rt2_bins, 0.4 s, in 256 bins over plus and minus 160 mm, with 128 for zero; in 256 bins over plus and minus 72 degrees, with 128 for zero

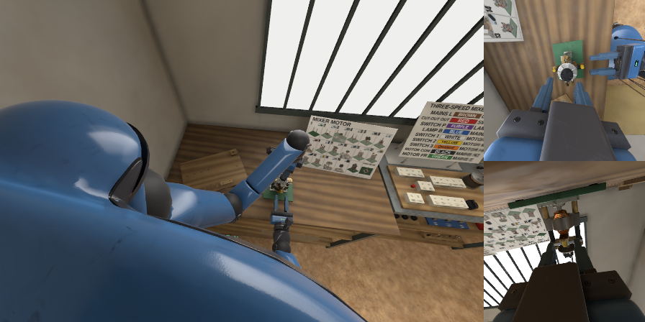R 446 19 95, 92 40 -3, -40 92 -1, 37. L 524 49 235, 9 -3 -99, -99 -8 -9, 43. Base. Head 30 58. Camera 90 34 922, 46 27 -85, 50 -87 0

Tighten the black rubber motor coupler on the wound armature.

0 114 122 128 128 128 128 154 128 129 129 128 127 128 139 128 128 128 128 128
